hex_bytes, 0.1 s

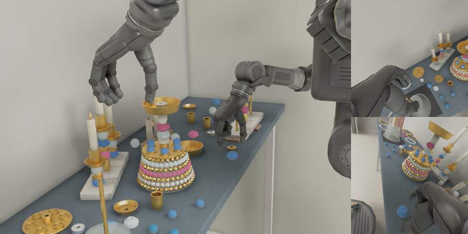R 145 467 1131, 9 98 -17, -89 0 -45, 39, tips 15 10 124, 15 83 125, 6 44 74, -10 41 66, -21 40 59. L -83 182 677, 8 98 18, 91 0 -41, 47, tips 15 -16 124, 21 -78 126, 4 -78 125, -12 -78 122, -27 -80 109. Base. Camera 518, -2 32 95, 100 5 0

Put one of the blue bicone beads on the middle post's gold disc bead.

7FF80180D80080080099D80080080080080080080080080080080080080080080080080080080080080080E800800800800800800800800800800800800800800800800800800
